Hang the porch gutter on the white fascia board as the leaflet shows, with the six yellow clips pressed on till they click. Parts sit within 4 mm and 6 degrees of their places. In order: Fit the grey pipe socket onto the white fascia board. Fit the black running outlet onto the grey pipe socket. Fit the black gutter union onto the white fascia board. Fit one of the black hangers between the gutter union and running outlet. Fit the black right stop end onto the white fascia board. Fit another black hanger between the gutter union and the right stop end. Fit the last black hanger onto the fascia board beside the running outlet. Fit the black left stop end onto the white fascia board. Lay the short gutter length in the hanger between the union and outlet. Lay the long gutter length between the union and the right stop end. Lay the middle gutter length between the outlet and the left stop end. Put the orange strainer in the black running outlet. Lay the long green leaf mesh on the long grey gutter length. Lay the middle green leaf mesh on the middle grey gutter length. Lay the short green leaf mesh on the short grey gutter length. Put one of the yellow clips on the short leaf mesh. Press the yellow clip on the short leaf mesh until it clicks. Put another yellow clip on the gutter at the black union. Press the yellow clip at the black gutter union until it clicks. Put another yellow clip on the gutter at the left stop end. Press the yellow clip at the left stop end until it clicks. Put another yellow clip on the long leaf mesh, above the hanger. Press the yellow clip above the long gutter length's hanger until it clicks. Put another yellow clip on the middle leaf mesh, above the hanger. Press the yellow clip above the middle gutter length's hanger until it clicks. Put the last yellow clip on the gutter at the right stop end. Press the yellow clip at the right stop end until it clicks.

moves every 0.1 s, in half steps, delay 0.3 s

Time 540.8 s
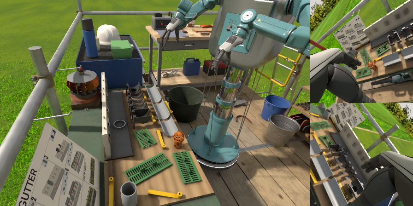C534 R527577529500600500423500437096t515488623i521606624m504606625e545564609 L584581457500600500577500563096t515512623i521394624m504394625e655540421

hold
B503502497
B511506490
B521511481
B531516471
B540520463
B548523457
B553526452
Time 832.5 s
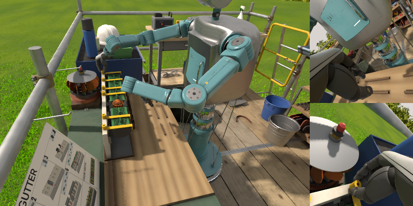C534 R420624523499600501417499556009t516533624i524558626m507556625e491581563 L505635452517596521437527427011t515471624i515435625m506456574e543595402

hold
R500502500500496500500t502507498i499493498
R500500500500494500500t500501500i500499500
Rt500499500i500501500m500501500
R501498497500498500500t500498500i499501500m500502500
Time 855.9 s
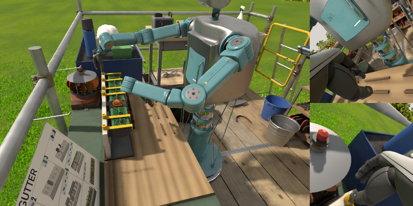C534 R415622526501600496431504572029t514524625i524568625m507568625e489577556 L505635452518596520437527427011t515471624i515435625m506456574e543595402

R504488503t502484499i500514500m500514500 Lt500515500i500485500
R514462502t502477499i500516500m500516500 Lt500517500i500483500
R528436509t500484500i500513500m500513500 L502500499t500515500i500486500
R546424513t500493500 Li500491500
R563420516t499500500
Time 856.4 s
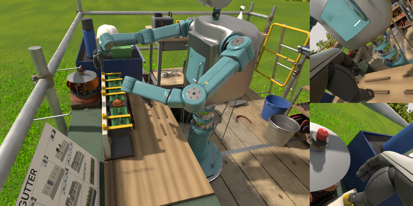C534 R415622526500600498431502572044t515518624i524576625m507576625e489577556 L505635452518596520437527427025t515481625i515425625m506456574e543595402

R571420519e499472558
R574422520e498428570
R578426520e501394572
R577442521e509400566
R565474520e512440549
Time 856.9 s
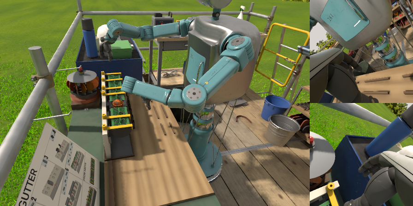C534 R428602530499600498431501572070t515504624i524589625m507589625e489573569 L505635452518596520437527427047t515496625i515411626m506456574e543595402

R546508513e511472532
R523536507e507490519
R507546501e503494505
R500542500e501494502
R497528499e501494502
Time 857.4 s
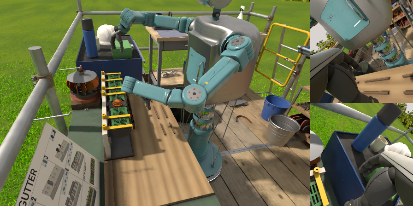C534 R446592534499600498431501572070t515504624i524589625m507589625e491554584 L505635452518596520437527427047t515496625i515411626m506456574e543595402

R500516500e500498500
hold
hold
hold
L514494478
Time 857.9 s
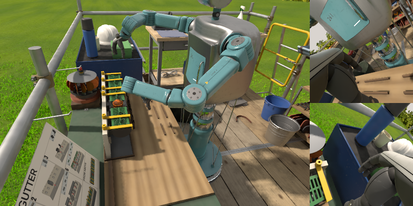C534 R446601534500600498431502572070t515504624i524589625m507589625e491553585 L505635452518596520437527427047t515496625i515411626m506456574e543595402

L530486455e530488457
L543480433e543476437
L550478423e553474435
L553476420
L553476420e558470446
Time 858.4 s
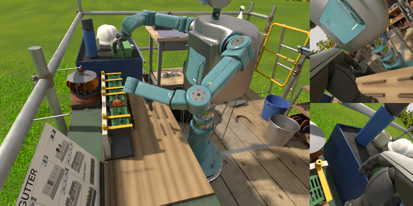C534 R446601534500600498431502572070t515504624i524589625m507589625e491553585 L509633446517596520437527427047t515496625i515411626m506456574e547594398

L549478426e552462451
L541480436e546468462
L532486451
L523490465
L513494481
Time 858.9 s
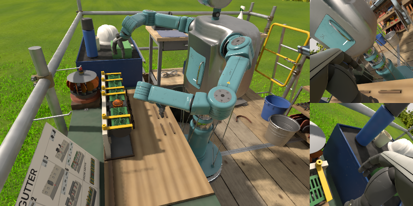C534 R446600534500600498431502572070t515504624i524589625m507589625e491553585 L523627425517596520437527427047t515496625i515411626m506456574e561585382

L504498494
hold
hold
hold
hold
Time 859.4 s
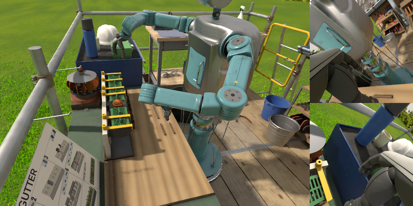C534 R446601534500600498431502572070t515504624i524589625m507589625e491553585 L527625419517596520437527427047t515496625i515411626m506456574e568583378

hold
hold
hold
hold
hold
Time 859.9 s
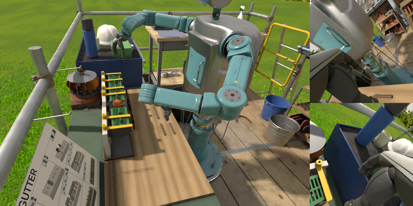C534 R446600534500600498431502572070t515504624i524589625m507589625e491553585 L527625419518596520437527427047t515496625i515411626m506456574e567583378

hold
hold
hold
hold
hold
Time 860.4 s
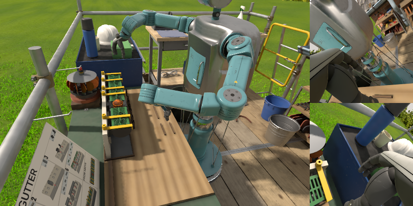C534 R446600534500600498431502572070t515504624i524589625m507589625e491553585 L527625419518596520437527427047t515496625i515411626m506456574e567583378

done
